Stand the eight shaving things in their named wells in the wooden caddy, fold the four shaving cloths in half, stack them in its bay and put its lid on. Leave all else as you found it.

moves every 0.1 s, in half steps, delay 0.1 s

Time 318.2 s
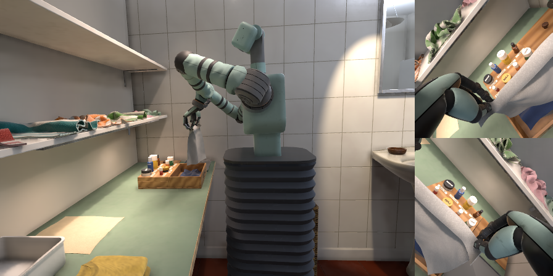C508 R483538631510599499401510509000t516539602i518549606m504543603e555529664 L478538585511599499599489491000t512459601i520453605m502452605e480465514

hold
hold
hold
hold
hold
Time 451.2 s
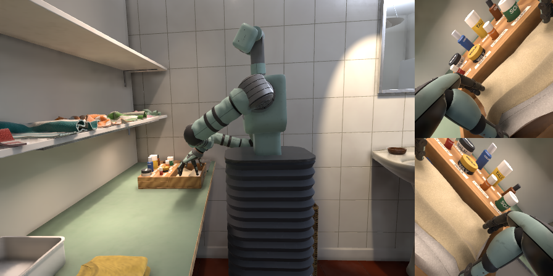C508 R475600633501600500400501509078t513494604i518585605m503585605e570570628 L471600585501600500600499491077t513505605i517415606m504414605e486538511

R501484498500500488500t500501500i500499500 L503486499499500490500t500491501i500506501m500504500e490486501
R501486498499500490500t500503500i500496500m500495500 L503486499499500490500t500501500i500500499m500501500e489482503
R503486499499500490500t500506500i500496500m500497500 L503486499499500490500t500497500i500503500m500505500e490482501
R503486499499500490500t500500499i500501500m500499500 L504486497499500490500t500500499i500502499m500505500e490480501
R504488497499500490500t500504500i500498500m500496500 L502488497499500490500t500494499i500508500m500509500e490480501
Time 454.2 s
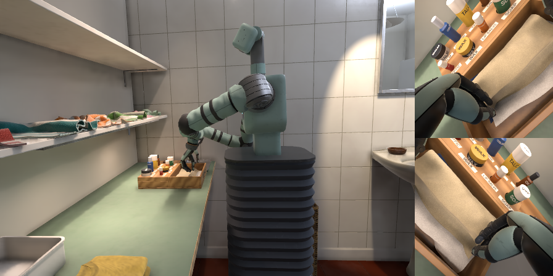C508 R479595632534594497406534508004t513531605i518547605m503547605e556568633 L475595587534594497594466492004t513469605i518453605m504452605e481528513

R508510493 L505510512e508494518
R507510492 L504510509e509496517
R506512494 L502510508
R503512495 L502512505
R502512497 L499514502
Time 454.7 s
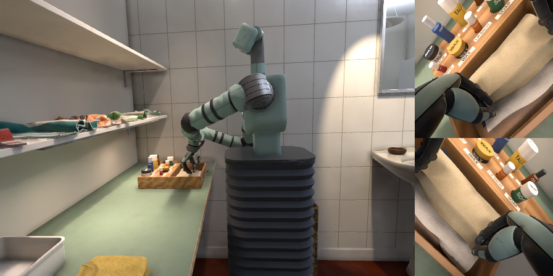C508 R481599630534594497406534508004t513531605i518547605m503547605e558569632 L475599590534594497594466492004t513469605i518453605m504452605e483527518

R499512497 L498514499
R499512497 L498514499
R499512497 L497514498
R500514500 L495514497
R498512499 L496512500
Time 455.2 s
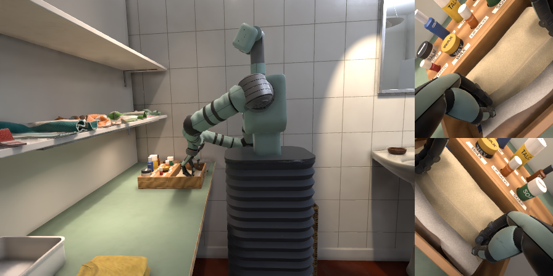C508 R480604630534594497406534508004t513531605i518547605m503547605e559569631 L474604591534594497594466492004t513469605i518453605m504452605e485529519

R498510499 L496510500
R499508497 L497510498
R501506498 L499508497
R501504498 L499506497
R501502498 L501502498
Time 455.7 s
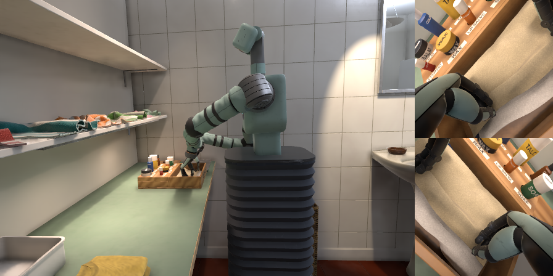C508 R480607630534594497406534508004t513531605i518547605m503547605e559570630 L473607591534594497594466492004t513469605i518453605m504452605e487531520

L501500498
hold
Ri500501501
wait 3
R504498497 L504498497i500500501
L505498498
R504498497 L508498498
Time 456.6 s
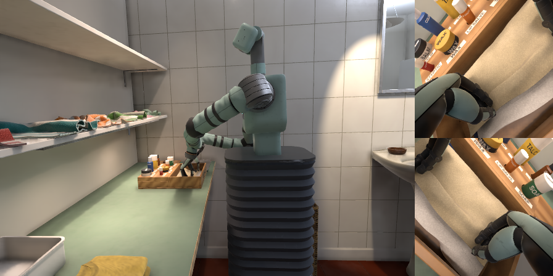C508 R480607630534594497406534508004t513531605i518547606m503547605e559570630 L473608591534594497594466492003t513469605i518453605m504453605e488532520

R505498498 L509498496
R505498498 L511498497
R505498498m501500501 L514498496
R508498498 L514498496
R508496498 L514498496i500499500m499500501
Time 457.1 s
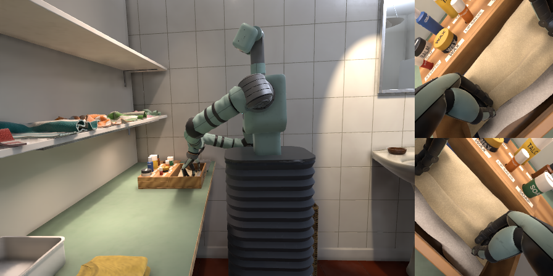C508 R481608630534594497406534508004t513531605i518547606m503547605e560570630 L475608591534594497594466492003t513469605i518453606m504453605e487532520

R508496498 L514498496i500499499
Ri500501500 L513498498
R505498498m499500500 L511498497
R505498498 L511498497m500499500
R505498498 L509498496
